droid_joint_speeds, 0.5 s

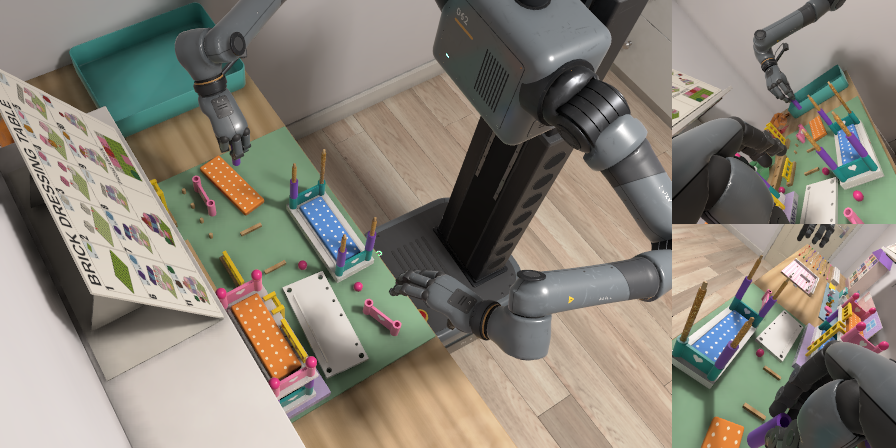R joints 37 58 -34 100 98 -76 -55, 546 -194 200, 1 -1 -100, -1 100 -1, 8, tips 17 34 124, 25 59 125, 6 58 125, -13 42 57. L joints -26 60 26 126 115 -69 -58, 396 308 247, 13 -32 -94, -36 87 -35, 96, tips 17 13 122, 29 -106 123, 6 -107 125, -18 -107 121. Torso joints 708. Base. Camera 860 647 1415, -29 -41 -86, -87 49 6

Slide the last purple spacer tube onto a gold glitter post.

[-0.01, 0.15, 0.08, 0.65, 0.27, -0.22, -0.02, 1.00, 0.000, 0.000, 0.000, 0.000, 0.000, 0.000, 0.000, 0.000, 0.000, 0.000, 0.000, 0.000, 0.00, 0.00, 0.00, 0.00, 0.00, 0.00, 0.00, 0.00, 0.000, 0.000, 0.000, 0.000, 0.000, 0.000, 0.000, 0.000, 0.000, 0.000, 0.000, 0.000, 0.000, 0.000, 0.000, 0.000]
